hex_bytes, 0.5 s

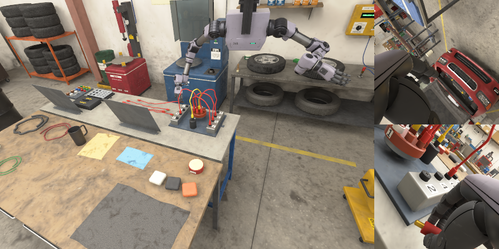R -136 959 1602, -4 96 -27, 7 -27 -96, 12, tips 16 31 124, 21 59 125, 5 58 125, -12 43 55, -28 40 51. L 891 574 1114, 98 18 -1, 6 -30 95, 96, tips 15 12 123, 26 -105 124, 5 -106 125, -16 -106 122, -40 -102 103. Base. Camera 1019, -5 61 79, 100 8 0

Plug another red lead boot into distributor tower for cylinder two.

9888A47376265E747DFF4800800800800800800800800800800800800800800800800800800800800800000800800800800800800800800800800800800800800800800800800
